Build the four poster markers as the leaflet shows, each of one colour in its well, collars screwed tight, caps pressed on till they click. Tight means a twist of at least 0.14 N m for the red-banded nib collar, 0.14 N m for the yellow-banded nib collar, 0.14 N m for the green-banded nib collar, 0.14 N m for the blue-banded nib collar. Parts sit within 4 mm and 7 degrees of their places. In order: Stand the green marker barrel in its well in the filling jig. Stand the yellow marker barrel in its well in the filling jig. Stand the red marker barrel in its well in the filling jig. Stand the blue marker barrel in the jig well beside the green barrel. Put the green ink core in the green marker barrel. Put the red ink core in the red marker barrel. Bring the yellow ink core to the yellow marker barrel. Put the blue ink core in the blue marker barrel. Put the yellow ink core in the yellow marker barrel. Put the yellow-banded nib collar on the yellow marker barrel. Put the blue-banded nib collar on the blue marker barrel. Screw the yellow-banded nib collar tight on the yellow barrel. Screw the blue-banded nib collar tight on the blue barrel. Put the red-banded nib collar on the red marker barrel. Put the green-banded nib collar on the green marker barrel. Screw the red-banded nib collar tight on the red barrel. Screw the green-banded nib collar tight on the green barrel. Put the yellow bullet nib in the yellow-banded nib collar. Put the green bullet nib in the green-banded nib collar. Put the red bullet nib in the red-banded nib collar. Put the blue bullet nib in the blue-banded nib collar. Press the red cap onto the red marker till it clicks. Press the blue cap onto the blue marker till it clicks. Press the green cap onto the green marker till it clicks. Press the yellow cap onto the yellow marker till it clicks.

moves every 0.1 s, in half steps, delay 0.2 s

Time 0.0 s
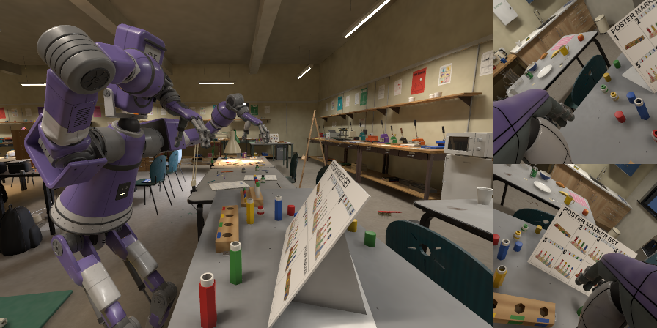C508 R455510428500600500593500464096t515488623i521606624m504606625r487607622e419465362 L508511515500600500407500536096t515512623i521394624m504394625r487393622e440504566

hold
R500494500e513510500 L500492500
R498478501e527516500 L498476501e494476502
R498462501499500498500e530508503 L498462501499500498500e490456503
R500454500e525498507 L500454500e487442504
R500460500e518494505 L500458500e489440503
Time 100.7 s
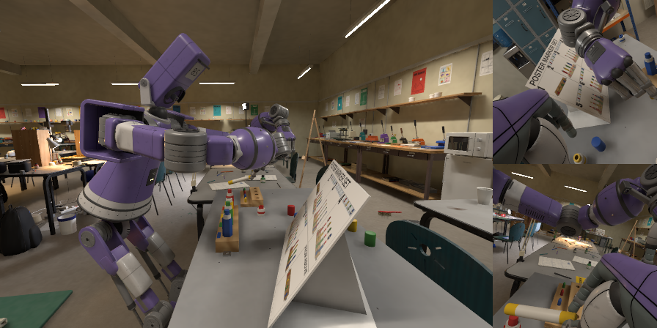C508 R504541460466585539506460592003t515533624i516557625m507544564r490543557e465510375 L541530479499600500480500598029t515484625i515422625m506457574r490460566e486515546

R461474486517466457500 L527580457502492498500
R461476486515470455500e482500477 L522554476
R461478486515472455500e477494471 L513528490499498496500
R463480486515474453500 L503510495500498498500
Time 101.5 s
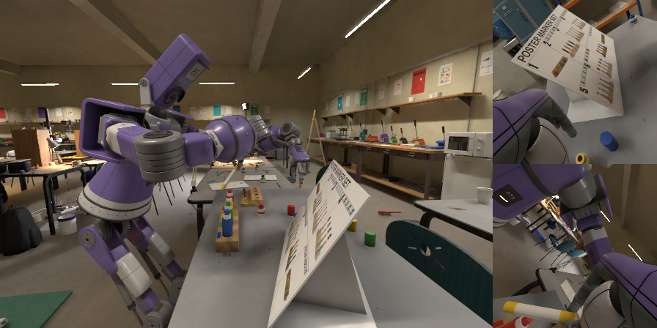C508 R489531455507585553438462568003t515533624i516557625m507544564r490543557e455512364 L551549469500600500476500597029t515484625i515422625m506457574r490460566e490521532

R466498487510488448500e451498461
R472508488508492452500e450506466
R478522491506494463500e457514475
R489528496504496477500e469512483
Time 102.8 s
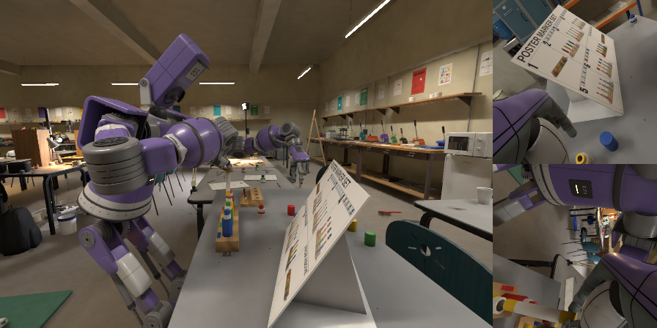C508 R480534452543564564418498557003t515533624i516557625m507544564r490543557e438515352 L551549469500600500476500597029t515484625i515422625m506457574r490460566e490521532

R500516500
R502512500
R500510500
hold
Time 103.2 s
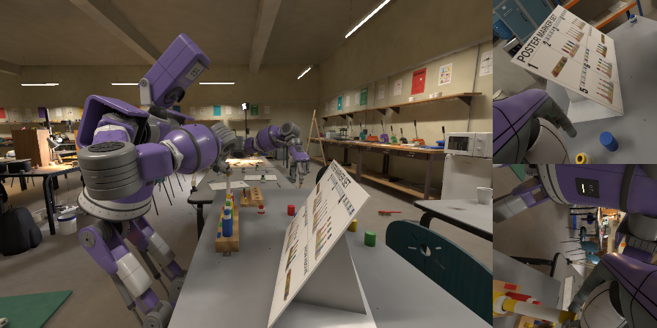C508 R480537451544561566418498557003t515533624i516557625m507544564r490543557e436517352 L551549469500600500476500597029t515484625i515422625m506457574r490460566e490521532

hold
Rt500501500
Rt499495502i499504502m499499510r500498509
Rt499499502i500501502
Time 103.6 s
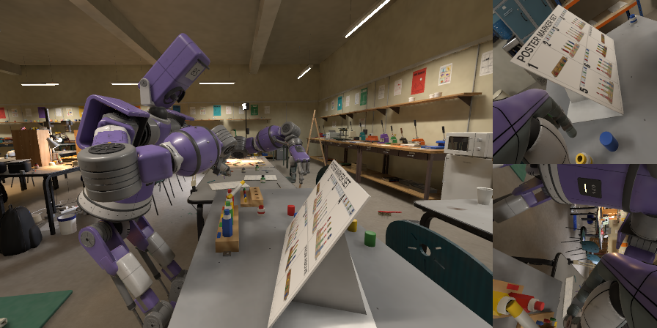C508 R480539451544561566418498557000t516538622i517551623m507544564r490543557e436517352 L551549469500600500476500597029t515484625i515422625m506457574r490460566e490521532

Rt499501502
Rt500504501i501496500
Rt500505500i500497500
Rt500503499
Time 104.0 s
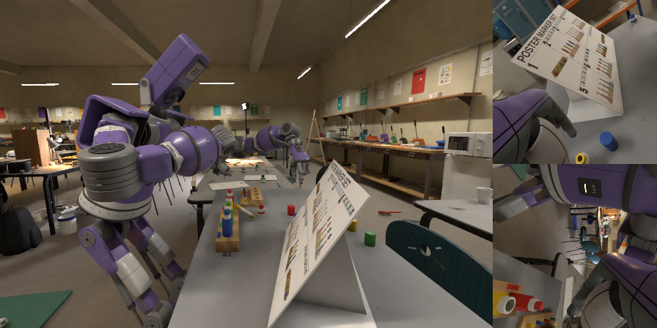C508 R480539451544561566418498557000t515536624i517553626m506543574r490541566e436517352 L551549469500600500476500597029t515484625i515422625m506457574r490460566e490521532

Rt501507498i501493498m500500499r500500499
Ri501495498m500500497r500500497
hold
Rt500505499i500498500m500500497r500500497
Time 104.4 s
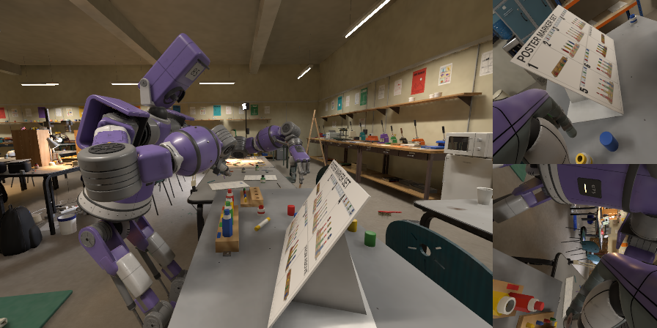C508 R480539451544561566418498557000t515539625i517550625m506543574r490541566e436517352 L551549469500600500476500597029t515484625i515422625m506457574r490460566e490521532

Rt500504499i500501500m500500499r500500499
Rt500506499i500499500m500500501r500500501
Rt501507498i501495498m501500500r500500501
Rm500500499r500500499
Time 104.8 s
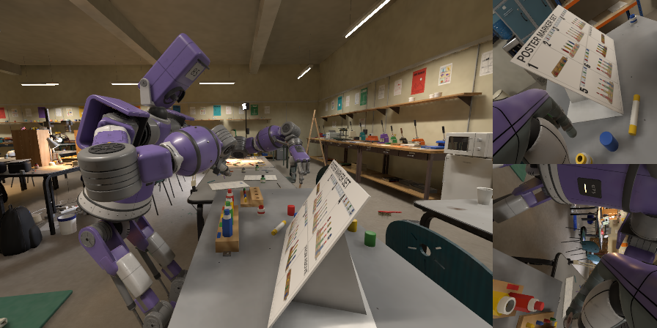C508 R480539451544561566418498557000t515540625i517551626m506543570r490541562e436517352 L551549469500600500476500597029t515484625i515422625m506457574r490460566e490521532

Ri501495498m500500498 L500502498500498500500
Rm500500498r500500498 L494514487500488500500
L486530474500476500500
Rt500504498 L478542463500462500500
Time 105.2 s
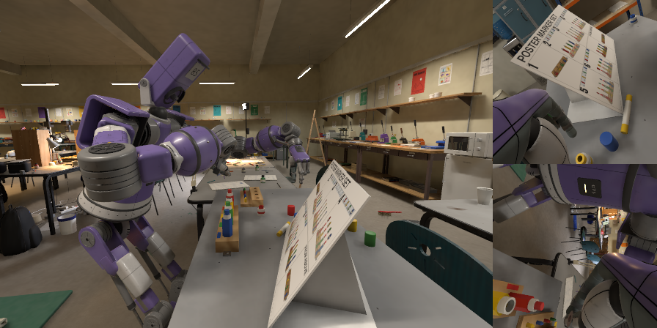C508 R480539451544561566418498557000t515541624i517552626m506543570r490541562e436517352 L551549469500600500476500597029t515484625i515422625m506457574r490460566e489521532

L472548454500448500500
Ri501495499 L470554450500442500500
Rr500501500 L469562448500440498500
L472566450498442498500
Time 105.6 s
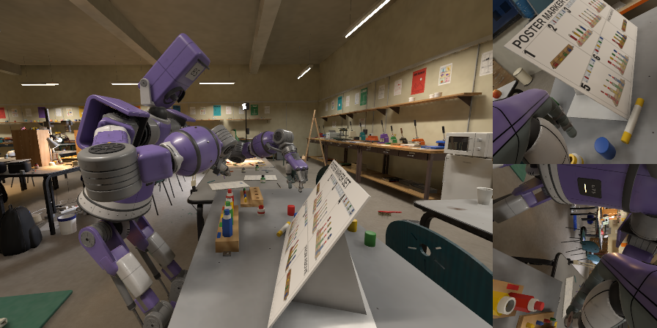C508 R480539452544561566418498557000t515541624i517552625m506543569r490541561e436517352 L546557462500600501450499587029t515484625i515422625m506457574r490460566e487528534

L472568454498446500500t500498500i500502500
Ri500496499 L478558465500460500500t500492500i500508500
L486544474500476500500t500495500i500506500
Ri500497499 L491524485500488500500t500494499i500506499m500500499r500500499
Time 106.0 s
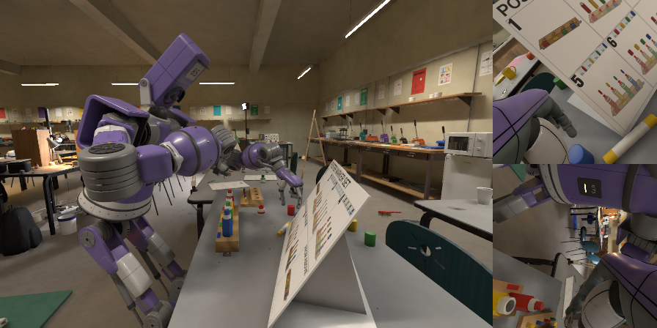C508 R480539451544561566418498557000t514540624i518551626m506543569r490542561e436517352 L540571451500600500419500558029t515483625i515422625m506457574r490460566e483538529

Rt501504499 Lt500498500i500502500m500499500r500500501
L500502500t500495500i500504500m500499500r500500501
Rt501504498 Lm500500501
Lt500497499r500500499
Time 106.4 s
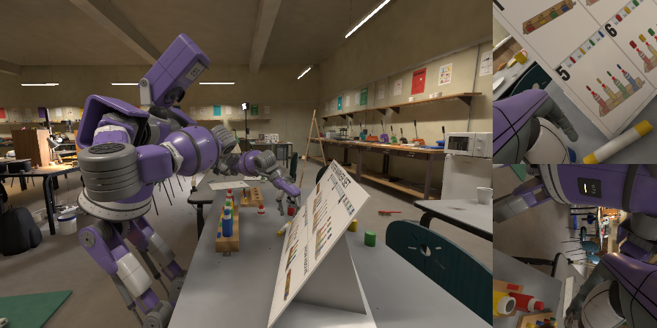C508 R480539451544561566418498557000t514540624i517551626m506543569r490542561e436517352 L538577447500600500412500548018t515476624i515429625m506456574r490460566e481542525

Ri501498499 Lt500499500r500500499
L500508500t500497499i500503499
Ri500499499 L502518502500502500500t501492498i501507498m500500497r500500498
L502526502t500501500i499500500m500500499r500500501
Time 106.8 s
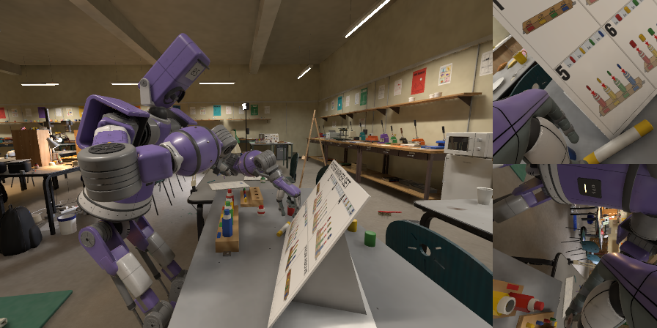C508 R480539451544561566418498557000t515539624i518550625m506543569r490542561e436517352 L538577447500600500412500548013t515473624i515432625m506457575r490460566e481542525

L502530502500502500500t500500501i500499500r500500501
Ri500501500 L502528500t500497500i500503500m500500499r500500499
Rt500505499 L500522500t501493499i501506499m500500497r500500497
Rt500505498 L500514500t499503500i499499501m500500501r500500501
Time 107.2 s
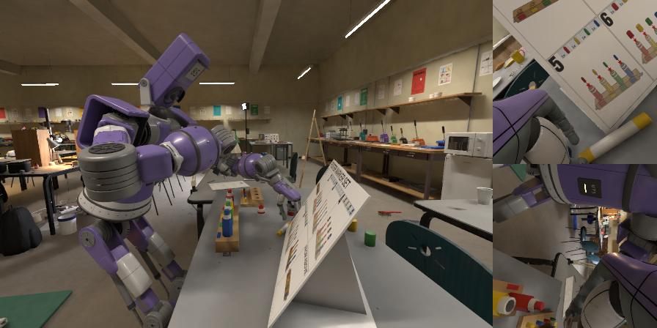C508 R480539451544561566418498557000t515538624i518549625m506543569r490542561e436517352 L538582448500600500413500549010t515470624i515434625m506457573r490460566e480543525

Lt499506501i499496501r500500502
Rt500504498 Lt499507501i499496501
Lt500503500
Lt500501500
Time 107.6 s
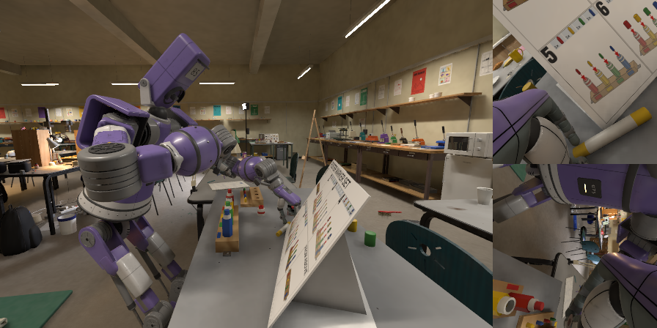C508 R480539451544561566418498557000t514538624i518549625m506543569r490542561e436517352 L538586448500600500413500549009t515470624i515435625m506457573r490460566e479545525

hold
L500502500
hold
hold
L500502500
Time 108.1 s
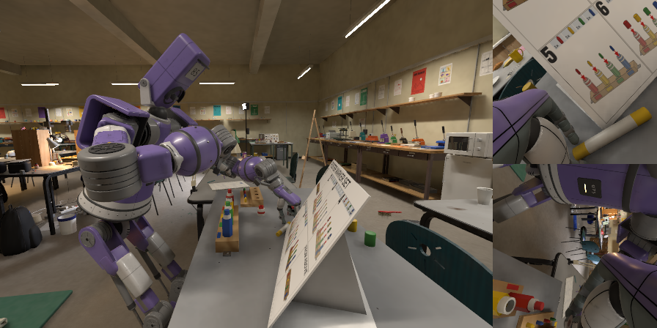C508 R480539451544561566418498557000t514538623i518549625m506543569r490542561e436517352 L538586448500600500413500549013t515473624i515434625m506457574r490460566e479545525

Ri500502500
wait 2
Lt500495500i500505500
Ri500502500
Lt500495500i500506500
Lt500496500i501506500
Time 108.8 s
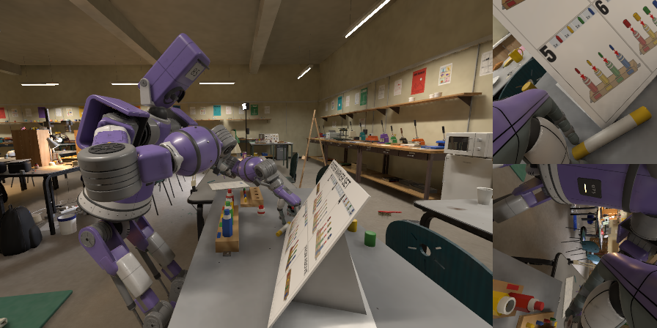C508 R480539451544561566418498557000t514538623i518549625m506543569r490542561e436517352 L538586448500600500413500549011t515472624i515435626m506457574r490460566e479545525

Lt500496500i501506500
Lt500498499i500504499
Lt501494498i501507497m500500498r500500498
Lt501491497i502509496m500500497r500500497
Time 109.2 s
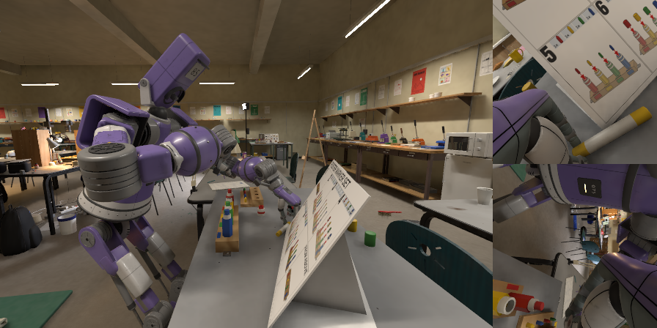C508 R480539451544561566418498557000t514538623i518549625m506543569r490542561e436517352 L539586448500600500413500549004t515468625i516440626m506457574r490460566e479545525

Li501508497m500500497r500500497
Rt500504499 Lt501490498i501508498m500500497r500500497
Lm500500497r500500497
Lm500500497r500500497
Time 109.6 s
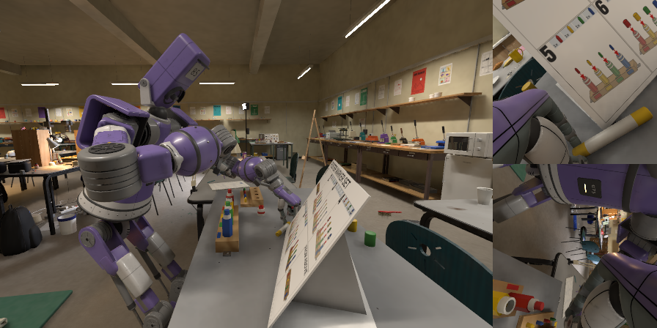C508 R480539451544561566418498557000t514538623i518549625m506543569r490542561e436517352 L538586448500600500413500549003t515467624i516441625m506456571r490460563e479545525

hold
Lt501491497i502509497m500500497r500499497
hold
L500500500
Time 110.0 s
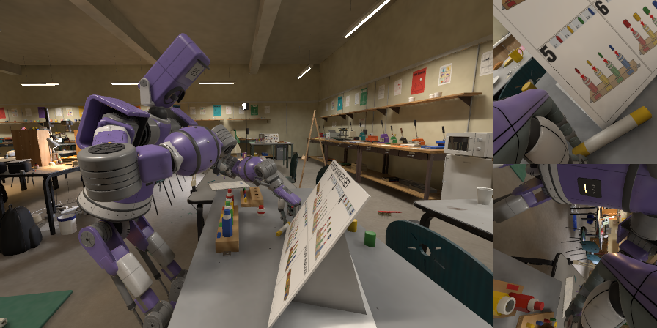C508 R480539451544561566418498557000t514538624i518549625m506543569r490542561e436517352 L538586448500600500413500549003t515467625i516441626m506456568r490460560e479545525

L500498500i501509497m500500497r500499498
L500496500
Rt500503498 L500494500
Lm500499499r500499499
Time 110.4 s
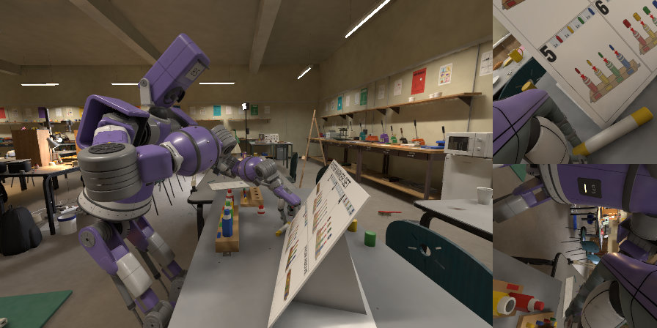C508 R480539451544561566418498557000t514538624i518549625m506543569r490542561e436517352 L538586448500600500413500549003t515467624i516441626m506456565r490458557e479545525

hold
Ri500502500
Rt500504499
hold
L500494500
L500480500
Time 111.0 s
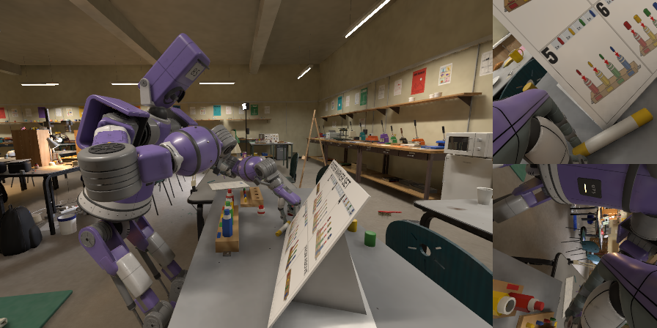C508 R480539451544561566418498557000t514538623i518549625m506543569r490542561e436517352 L538585448500600500413500549004t515467624i516441626m507455563r490457556e479545525

L500466500t501492498i501508498r500500501
L500454500m500500501
L500446500
L500438498
